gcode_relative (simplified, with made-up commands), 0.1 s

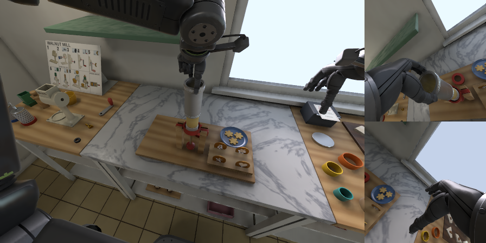R 508 -240 1139, 0 0 -100, 100 0 0, 81, tips 13 -10 103, 18 89 104, 3 90 105, -11 90 102, -24 88 86. L 492 75 1144, -1 1 -100, -95 -30 0, 55, tips 13 -6 105, 20 -73 105, 5 -73 105, -9 -36 47, -18 -35 42. Base. Head 14 46. Camera 132 19 1360, 68 17 -72, 25 -97 0

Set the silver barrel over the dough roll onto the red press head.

T2 G91 G1 X0.3 Y0.1 Z-12.5 A0.0 B0.0 C0.0 S40.1
